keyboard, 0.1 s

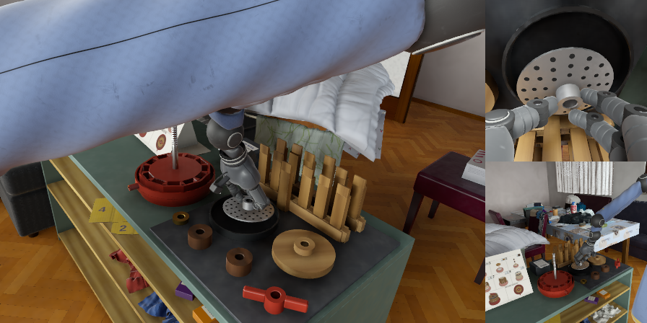R 53 529 788, 27 88 38, -64 -13 75, 19, tips 0 -21 175, 15 27 178, -15 14 175. Base. Camera 600, 3 47 88, 100 -6 0

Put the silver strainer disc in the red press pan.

> r23 w1 q1 x16 thumb 0 2 -1 index 0 -2 -1
